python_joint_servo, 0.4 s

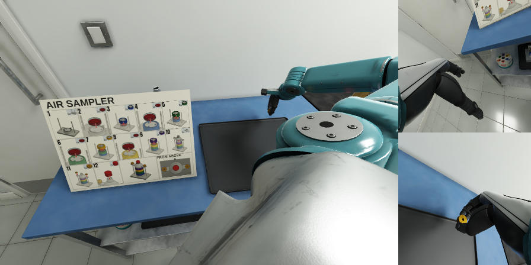R joints 76 125 -98 109 52 -45 77, 199 -702 930, 0 -1 -100, 35 -94 0, 18, tips 15 31 124, 21 65 125, 4 64 125. L joints 5 10 -13 144 0 -106 16, 364 196 892, -6 0 -100, -100 0 6, 96, tips 15 12 123, 21 -106 124, 4 -106 125. Torso joints 305. Base. Head -53 46. Camera 118 -64 1361, 42 -55 -72, -80 -61 0
right.servo_j([1.326, 2.185, -1.713, 1.898, 0.905, -0.788, 1.351])
right.gripper.move(0.018)
right.move_thumb(0.015, 0.031, 0.124)
right.move_index(0.021, 0.065, 0.125)
right.move_middle(0.004, 0.064, 0.125)
left.servo_j([0.081, 0.174, -0.219, 2.511, 0.006, -1.858, 0.279])
left.gripper.move(0.096)
left.move_thumb(0.015, 0.012, 0.123)
left.move_index(0.021, -0.106, 0.124)
left.move_middle(0.004, -0.106, 0.125)
torso.move(0.305)
base.move(0.000, 0.000, 0.000)
head.move(-0.919, 0.801)

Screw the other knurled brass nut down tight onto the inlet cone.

right.servo_j([1.271, 2.092, -1.547, 1.978, 0.983, -0.787, 1.163])
right.gripper.move(0.003)
right.move_thumb(0.016, 0.044, 0.120)
right.move_index(0.020, 0.055, 0.123)
right.move_middle(0.004, 0.058, 0.123)
left.servo_j([0.080, 0.174, -0.218, 2.511, 0.008, -1.858, 0.279])
